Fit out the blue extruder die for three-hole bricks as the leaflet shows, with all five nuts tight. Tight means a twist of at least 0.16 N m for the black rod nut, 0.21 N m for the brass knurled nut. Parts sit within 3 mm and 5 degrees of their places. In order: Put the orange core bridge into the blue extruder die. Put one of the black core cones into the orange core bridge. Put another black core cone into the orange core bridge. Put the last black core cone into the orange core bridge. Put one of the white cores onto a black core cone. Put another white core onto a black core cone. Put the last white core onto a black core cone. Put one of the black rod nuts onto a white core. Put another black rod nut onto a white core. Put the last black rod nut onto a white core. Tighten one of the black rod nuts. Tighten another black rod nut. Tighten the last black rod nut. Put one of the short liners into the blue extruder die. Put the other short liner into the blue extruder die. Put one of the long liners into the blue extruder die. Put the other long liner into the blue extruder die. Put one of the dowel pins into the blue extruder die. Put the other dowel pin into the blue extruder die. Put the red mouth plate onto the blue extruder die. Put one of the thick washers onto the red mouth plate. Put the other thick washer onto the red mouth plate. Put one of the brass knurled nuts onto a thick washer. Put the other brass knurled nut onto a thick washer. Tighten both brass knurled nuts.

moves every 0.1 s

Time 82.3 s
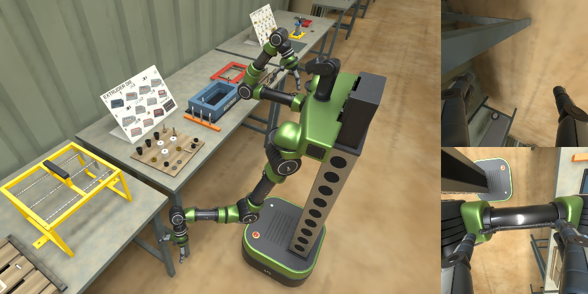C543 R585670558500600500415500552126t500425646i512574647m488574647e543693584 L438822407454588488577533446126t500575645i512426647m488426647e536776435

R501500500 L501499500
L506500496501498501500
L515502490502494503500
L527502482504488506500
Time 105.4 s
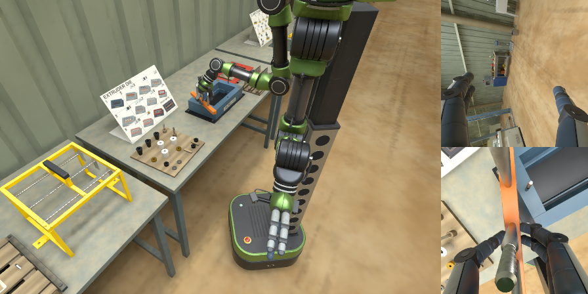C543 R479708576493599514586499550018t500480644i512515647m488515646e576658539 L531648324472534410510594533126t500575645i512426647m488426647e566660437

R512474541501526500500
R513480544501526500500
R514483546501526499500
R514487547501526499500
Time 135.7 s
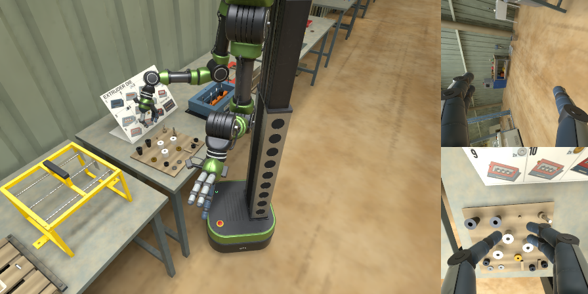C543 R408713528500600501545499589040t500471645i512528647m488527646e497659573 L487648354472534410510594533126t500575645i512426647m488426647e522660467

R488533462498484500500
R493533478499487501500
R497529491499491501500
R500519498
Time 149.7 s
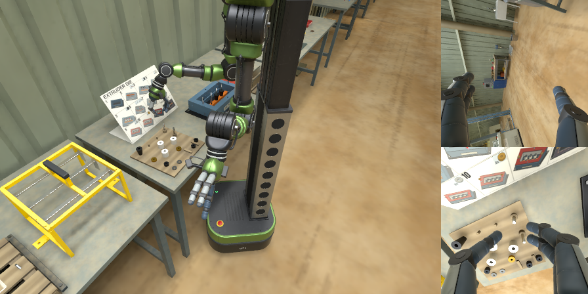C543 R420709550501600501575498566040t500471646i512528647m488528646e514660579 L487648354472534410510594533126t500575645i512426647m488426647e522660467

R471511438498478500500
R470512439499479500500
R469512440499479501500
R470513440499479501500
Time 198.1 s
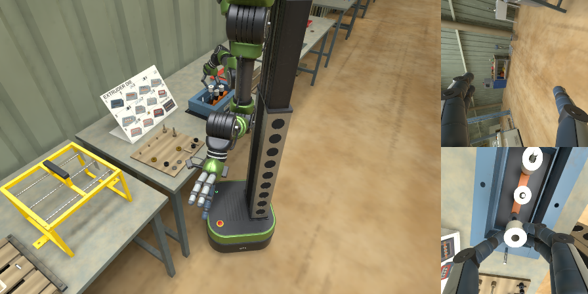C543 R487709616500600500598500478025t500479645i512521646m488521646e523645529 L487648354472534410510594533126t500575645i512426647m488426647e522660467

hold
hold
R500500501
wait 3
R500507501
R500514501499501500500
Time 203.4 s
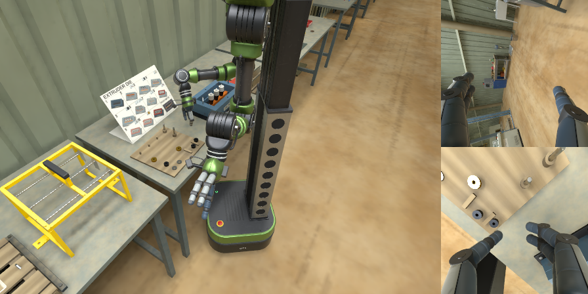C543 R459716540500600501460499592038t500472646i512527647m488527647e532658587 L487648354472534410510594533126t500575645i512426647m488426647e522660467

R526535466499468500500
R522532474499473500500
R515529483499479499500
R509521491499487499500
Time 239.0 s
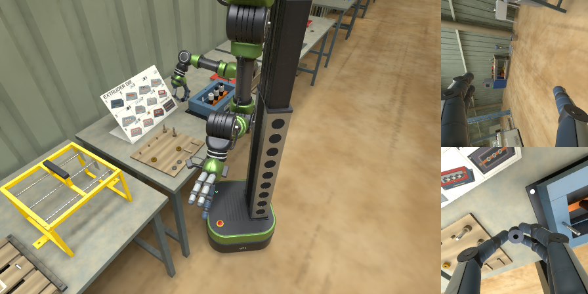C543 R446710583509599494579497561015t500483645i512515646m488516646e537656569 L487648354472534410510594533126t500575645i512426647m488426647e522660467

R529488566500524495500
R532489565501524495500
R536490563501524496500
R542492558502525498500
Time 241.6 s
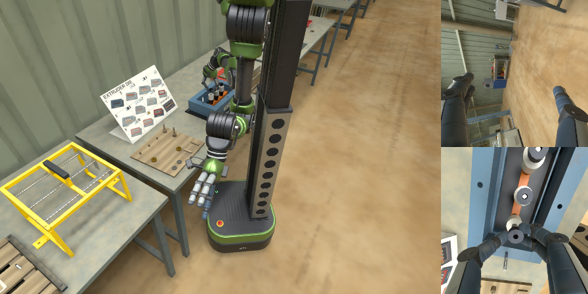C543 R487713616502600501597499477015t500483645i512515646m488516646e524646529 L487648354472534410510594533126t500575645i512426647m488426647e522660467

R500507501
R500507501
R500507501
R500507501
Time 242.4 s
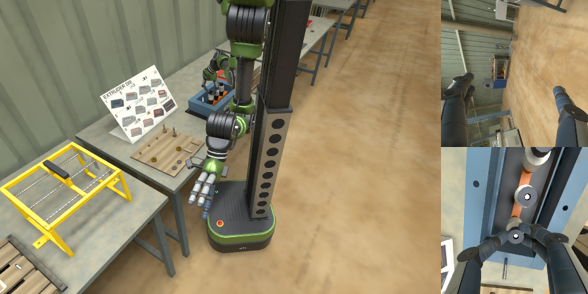C543 R487717616502600501597498477015t500483645i512515646m488516646e525646530 L487648354472534410510594533126t500575645i512426647m488426647e522660467

hold
Rt500505498i500496498m500495498
Rt500501500i500499500m500500501
Rt500499500i500502500m500502500
Rt500497500i500503500m500503500
Rt500496500i500504500m500504500
Rm500503500
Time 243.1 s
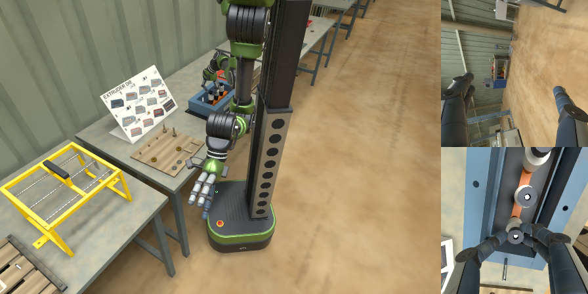C543 R487717617503600501597498477021t500480645i512518646m488519646e525646530 L487648354472534410510594533126t500575645i512426647m488426647e522660467

hold
Rt500499500i500503500m500501500
R500494500499499500500t500499500m500501500
R500483500t500499500m500501500
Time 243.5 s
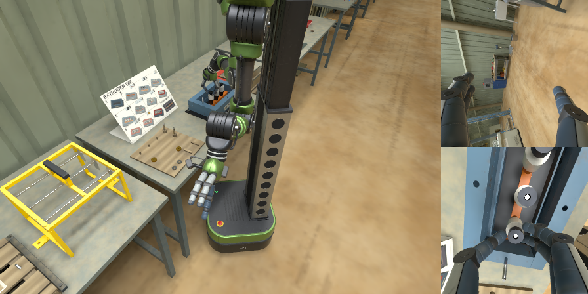C543 R487716617502600501597498478026t500478645i512521647m488521647e525646530 L487648354472534410510594533126t500575645i512426647m488426647e522660467

R491471503497495498500
R476463506493489495500t500499500
R461461507489483492500
R450461505487479490500
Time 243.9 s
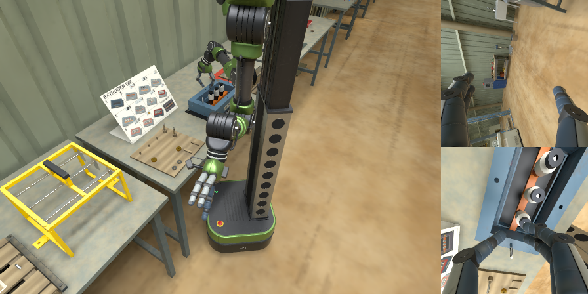C543 R479705618509599494599491491028t500477645i512522647m488522647e529650540 L487649354472534410510594533126t500575645i512426647m488426647e522660467

R447466495490478492500
R447473480494478496500
R452483463498478500500
R458491450500478502500
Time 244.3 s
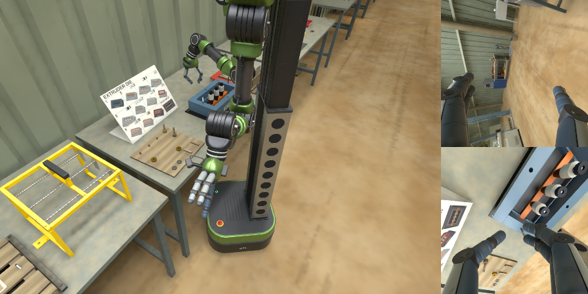C543 R461696611516598491597486517028t500477645i512522647m488522647e530656559 L487648354472534410510594532126t500575645i512426647m488426647e522660467

R465496442501478503500
R470500438502479503500
R473503437501479504500
R476505437501479504500
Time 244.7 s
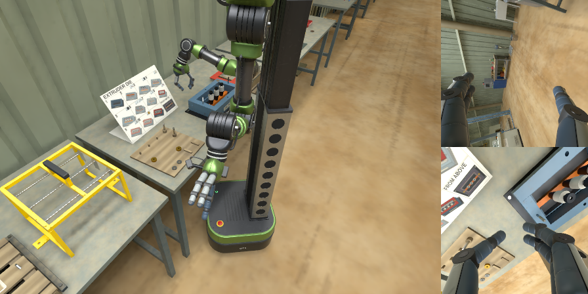C543 R450696591515599498591487541028t500477645i512522647m488522647e536656567 L487648354472534410510594533126t500575645i512426647m488426647e522660467

R479507436500479506500
R482508435499481507500
R487509437498483508500
R491510441498485508500
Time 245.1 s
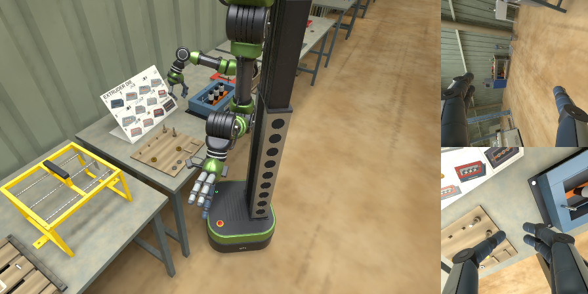C543 R444699570508600501580493559028t500477645i512522647m488522647e538656577 L487648354472534410510594533126t500575645i512426647m488426647e522660467

R494511451498487508500
R496512464498490507500
R498511478498493505500
hold
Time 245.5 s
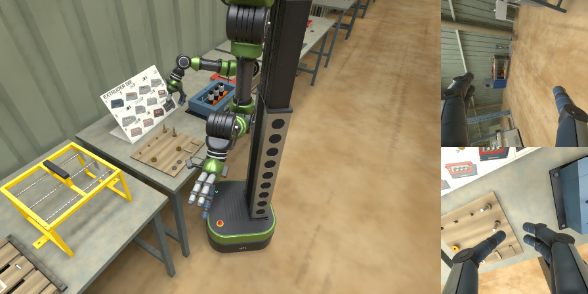C543 R442702558501600501573499568028t500477645i512522647m488522647e539656582 L487648354472534410510594533126t500575645i512426647m488426647e522660467

hold
R501501499
R501501500
hold
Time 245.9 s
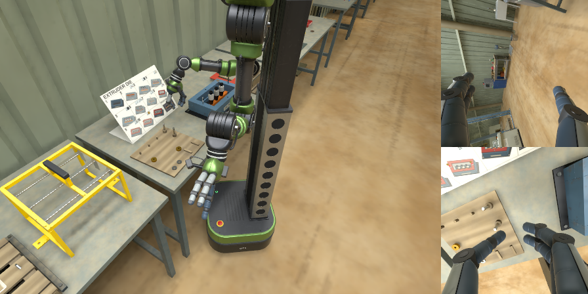C543 R442703557500600500573500568028t500477645i512522647m488522647e539656583 L487648354472534410510594533126t500575645i512426647m488426647e522660467

hold
B498500495
B496500487
B493500477
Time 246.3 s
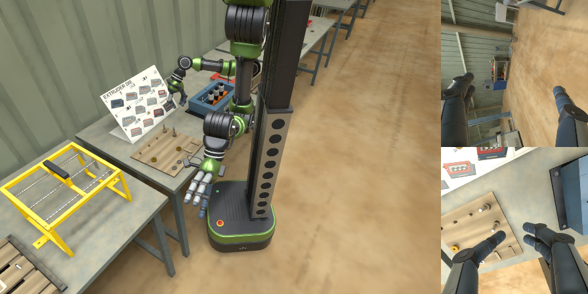C543 R444703560500600500575500567028t500477645i512522647m488522647e541656583 L483649355470534411511594532126t500575645i512426647m488426647e521660468

B489500468
B486500459
B484500451
B482500444
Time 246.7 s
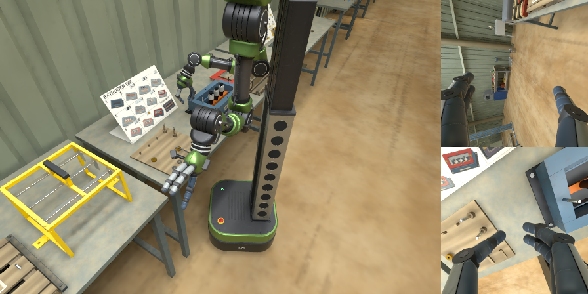C543 R454703570500600500582500558028t500477645i512522647m488522647e554656582 L471648363460534415514594531126t500575645i512426647m488426647e520660470

B479500437
B477500431
B476500427
B475501423
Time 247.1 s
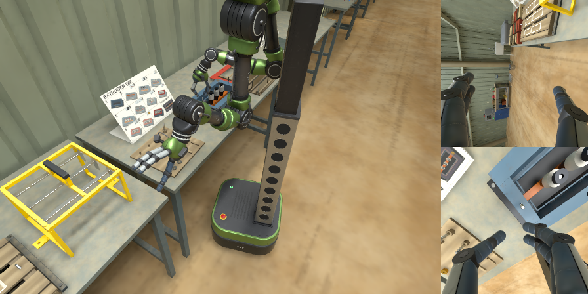C543 R474703587500600500592500540028t500477645i512522647m488522647e575656578 L448648380444534425520594527126t500575645i512426647m488426647e519660475

B474501420
B474501419
B474501420
B474501421
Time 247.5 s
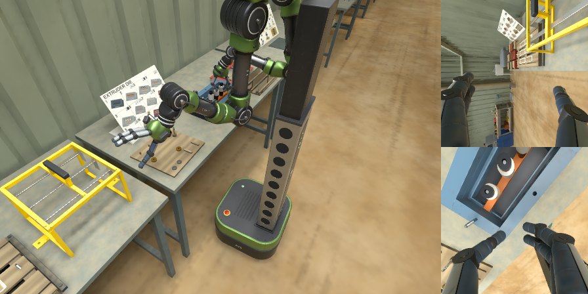C543 R506703602500600500599500514028t500477645i512522647m488522647e598656567 L425648410425534443527594521126t500575645i512426647m488426647e519660481

B475500422
B476500426
B477500431
B479501436
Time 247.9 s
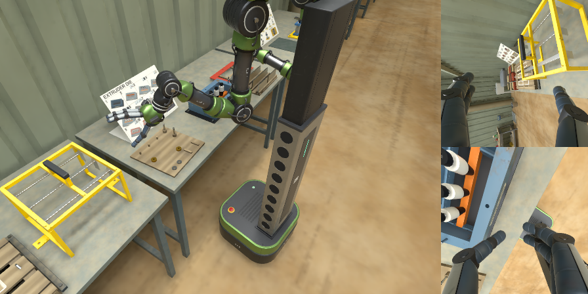C543 R534703607500600500600500491028t500477645i512522647m488522647e616656553 L413648437415534460531594514126t500575645i512426647m488426647e520660487

B481501442
B483500449
B486499457
B489500466
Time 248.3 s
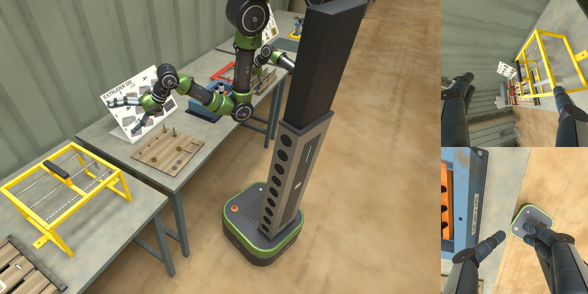C543 R553703606500600500597500477028t500477645i512522647m488522647e627656540 L408648456410534473532594510126t500575645i512426647m488426647e522660490

B492500475
B495500484
hold
hold
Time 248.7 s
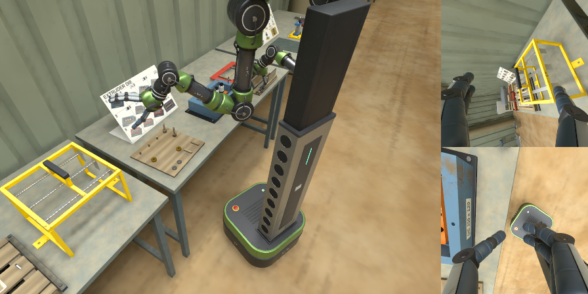C543 R558703606500600500596500473028t500477645i512522647m488522647e630656536 L408648462409534477533594509126t500575645i512426647m488426647e522660491

hold
hold
hold
hold
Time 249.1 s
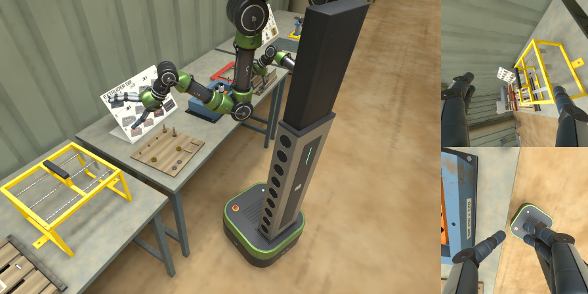C543 R558703606500600500596500473028t500477645i512522647m488522647e630656536 L407648462409534477533594509126t500575645i512426647m488426647e522660491

R494494500500497500500
R484488502500493500500
R465487505500487499500
R450490507500481499500
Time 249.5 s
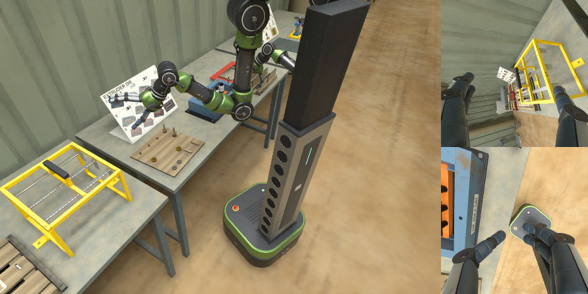C543 R551700607501600500598499483028t500477645i512522647m488522647e627657540 L408648462409534477533594509126t500575645i512426647m488426647e522660491

R438494508500477499500
R433496508500475499500
R431498508500475499500
R431500508500474499500
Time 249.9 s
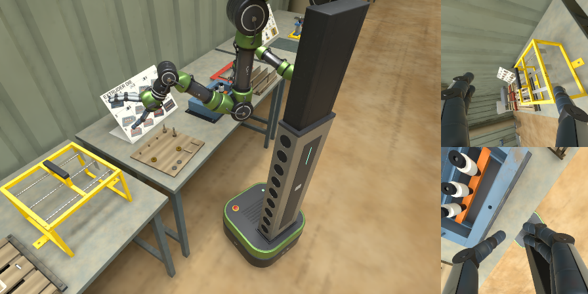C543 R528699611503600501599497511028t500477645i512522647m488522647e612660557 L407648462409534477533594509126t500575645i512426647m488426647e522660491

R432502508500474500500
R433504508500474500500
R433506508500475500500
R434509508500475499500
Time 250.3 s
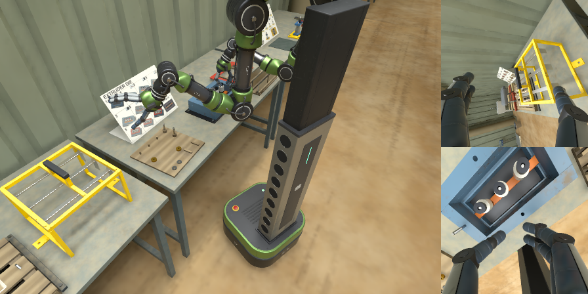C543 R505701614504600502591496540028t500477645i512522647m488522647e593657571 L407648462409534477533594509126t500575645i512426647m488426647e522660491

R438511507500476500500
R446513506500478500500
R463516504500484500500
R480518502501489501500
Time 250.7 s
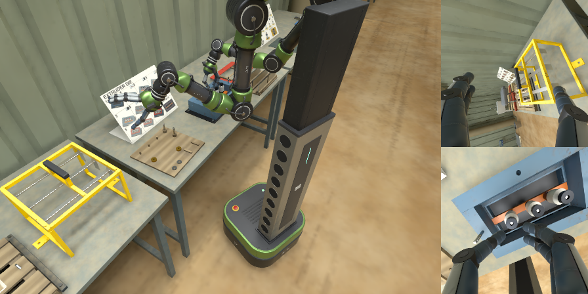C543 R488707616505600503579494561028t500477645i512522647m488522647e574649580 L407649462409534477533594509126t500575645i512426647m488426647e522660491

R494514500501494501500
hold
R502502500
hold
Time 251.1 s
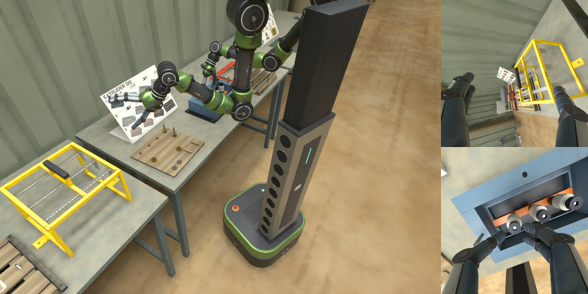C543 R487709616504600504577494564028t500477645i512522647m488522647e572648581 L407648462409534477533594509126t500575645i512426647m488426647e522660491

hold
hold
R502505499499493500500
R503510498499486500500
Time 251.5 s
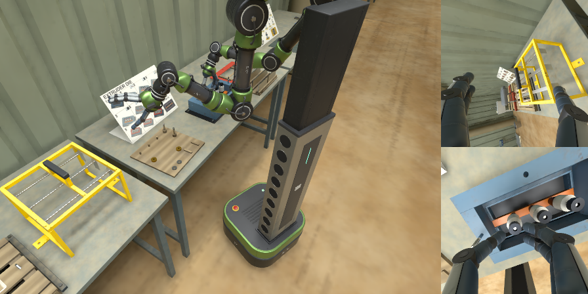C543 R487710616504600504576495565028t500477645i512522647m488522647e572648581 L407649462409534477533594509126t500575645i512426647m488426647e522660491

R503515498500480500500
R502515499500476500500
R502513499500463500500
R503510500500448500500
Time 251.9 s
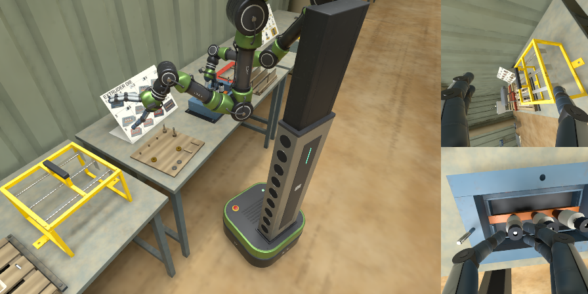C543 R487716616503600505548494587028t500477645i512522647m488522647e568645584 L407648462409534477533594509126t500575645i512426647m488426647e522660491

R503506500500437500500
R502502499499432500500
R502499498499431500500
R502498498499431500500
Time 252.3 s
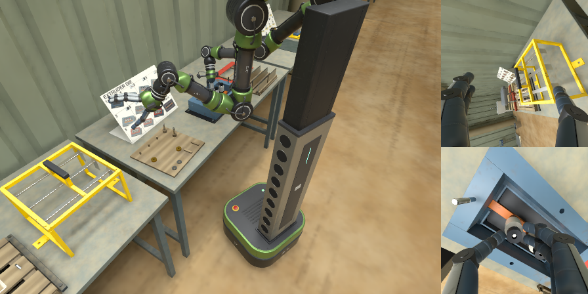C543 R487717616498600506473494596028t500477645i512522647m488522647e557636589 L407649462409534477533594509126t500575645i512426647m488426647e522660491

R503498499499431499500
R503498499500430499500
R503498499500430499500
R503498500500430499500
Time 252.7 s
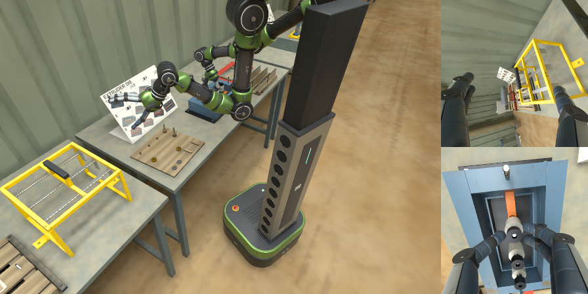C543 R488717616495600503411494546028t500477645i512522647m488522647e548627589 L407649462409534477533594509126t500575645i512426647m488426647e522660491

R503498500500431499500
R502498500500431500500
R502499500501431500500
R502499500501430500500
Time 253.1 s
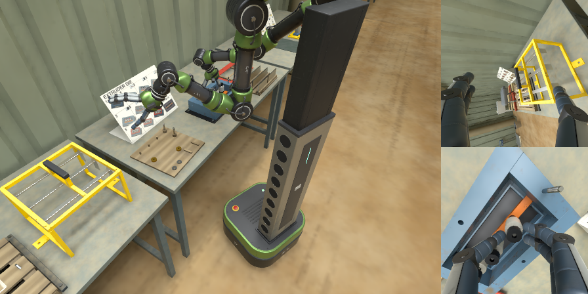C543 R487717616494600497405494468028t500477645i512522647m488522647e550632583 L407648462409534477533594509126t500575645i512426647m488426647e522660491

R502499501501430500500
R501499501501430500500
R501499501501430500500
R501499500501430500500
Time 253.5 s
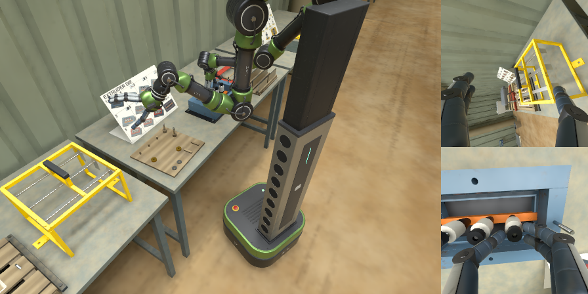C543 R487717616497600494449494414028t500477645i512522647m488522647e560642576 L407648462409534477533594509126t500575645i512426647m488426647e522660491

R501499500501431501500
R501499500501431501500
R501499500501431502500
R500499500501432502500
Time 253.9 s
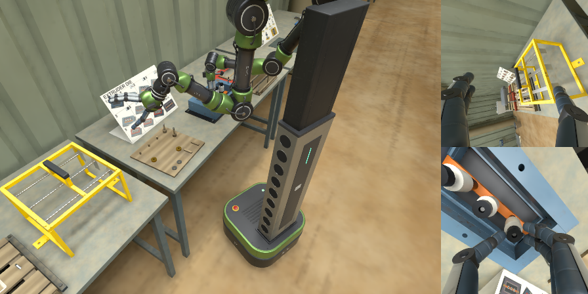C543 R487717616503600494537493407028t500477645i512522647m488522647e571650573 L407648462409534477533594509126t500575645i512426647m488426647e522660491

R500499500501438502500
R500499500500449502500
R500499501500467502500
R500499501500483501500
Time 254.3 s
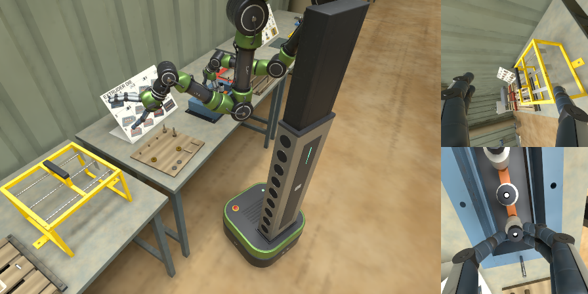C543 R487717616504600497580495440028t500477645i512522647m488522647e577652572 L407648462409534477533594509126t500575645i512426647m488426647e522660491

hold
hold
hold
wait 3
R503499500
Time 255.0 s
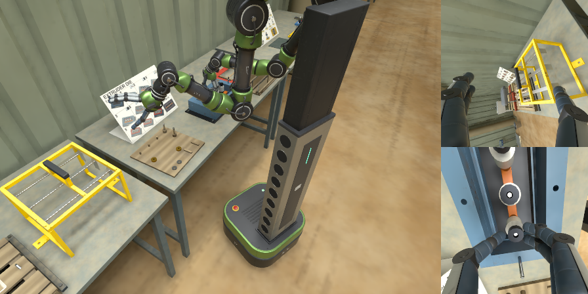C543 R487717616505600497581495442028t500477645i512522647m488522647e578652573 L407648462409534477533594509126t500575645i512426647m488426647e522660491

hold
hold
hold
R501500499500501500500t500503500i500496500m500496500
R501500499500503500500t500509500i500495500m500495500
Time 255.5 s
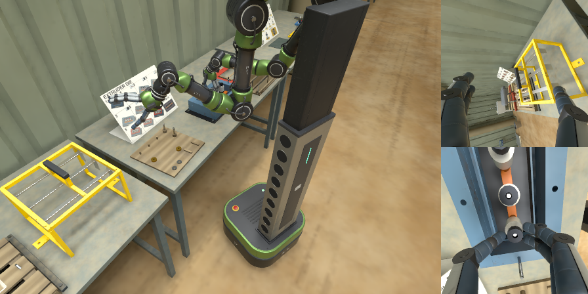C543 R487717616505600497581494442027t500477645i512521647m488521647e578652573 L407648462409534477533594509126t500575645i512426647m488426647e522660491

R501499499500504500500t500504500i500495500m500495500
R501499500500507500500t500499500i500495500m500495500
R502499500500518500500i500495500m500495500
R502499500500531500500t500505499i500499499m500498499
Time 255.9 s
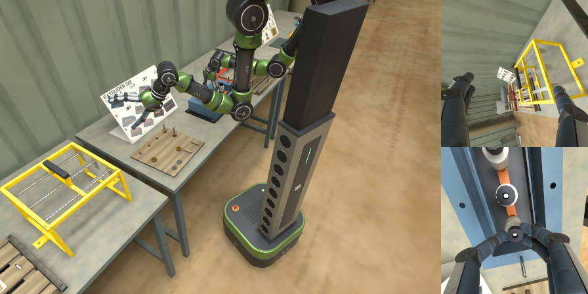C543 R487717616505600496575494435020t500479645i512516647m488517647e577652572 L407648462409534477533594509126t500575645i512426647m488426647e522660491

R502500500500547500500t500510497i500496498m500495497
R502500500501560500500t500515495i500493497m500491496
R502499501501567500500i500492497
R502499500501570500500
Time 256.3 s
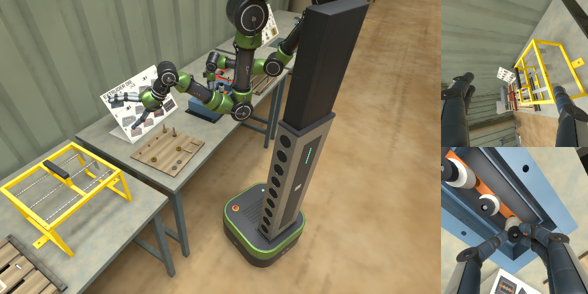C543 R488717616502600494524494403015t500483645i512515646m488515646e571650572 L407648462409534477533594509126t500575645i512426647m488426647e522660491

R502499500501571500500
R503499499501571499500i500492497
R503499499501571499500
R503499499500571499500
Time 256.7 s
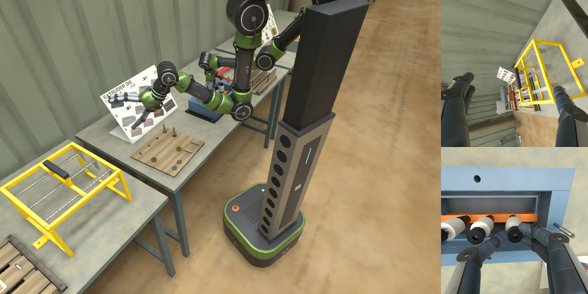C543 R488717617496600495445494417015t500483645i512515646m488515646e560642576 L407648462409534477533594509126t500575645i512426647m488426647e522660491

R503499499500571499500
R503498498500571499500
R502498498499571499500
R502498498499571499500
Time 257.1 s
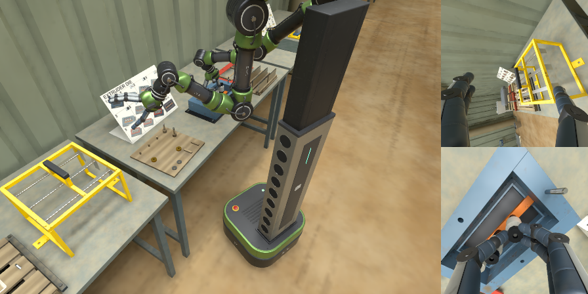C543 R488717616494600500404494474015t500483645i512515646m488515646e550632582 L407648462409534477533594509126t500575645i512426647m488426647e522660491

R502498498499571500500
R502499498499571500500
R502499498498571500500
R501499499498571500500
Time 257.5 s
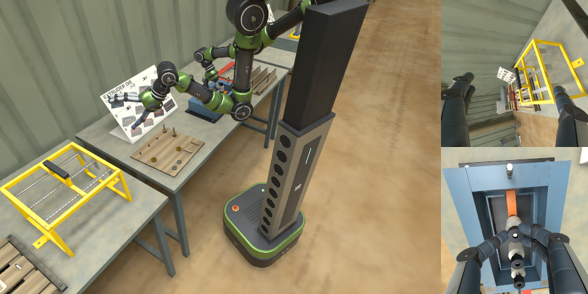C543 R488717616496600505421494561015t500483645i512515646m488515646e549628588 L407648462409534477533594509126t500575645i512426647m488426647e522660491

R501499499498571501500
R501499499499571501500
R501499499499572502500
R500499499499572502500
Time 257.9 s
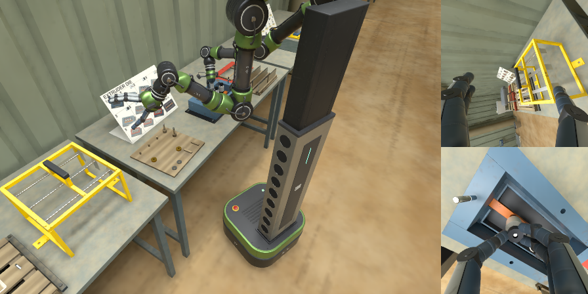C543 R488717616501600507491493599015t500483645i512515646m488515646e558637588 L407648462409534477533594509126t500575645i512426647m488426647e522660491

R500499500499572502500
R501499500499571502500
R501499500499571502500
R501499500500571502500
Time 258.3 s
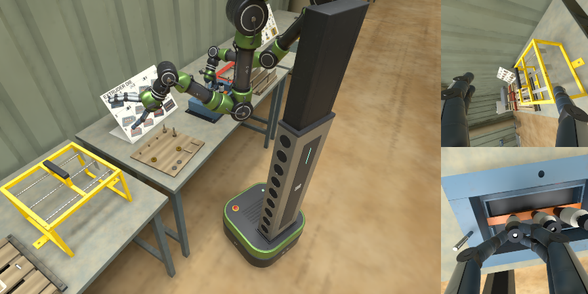C543 R487717616505600504567493574015t500483645i512515646m488515646e570646583 L407649462409534477533594509126t500575645i512426647m488426647e522660491

R501499501500572502500
R501499501501570502500
R501499501501563502500
R500499501501552502500
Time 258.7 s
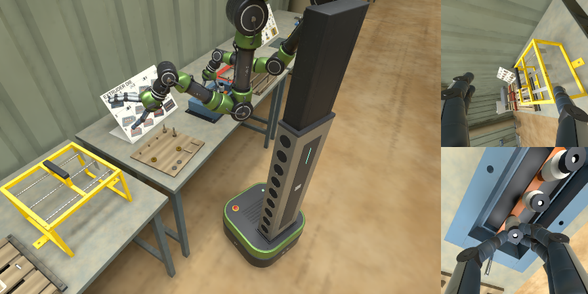C543 R488717616507600500599493512015t500483645i512515646m488515646e577652576 L407648462409534477533594509126t500575645i512426647m488426647e522660491

R500499501501534502500
R500499501501518502500
hold
hold
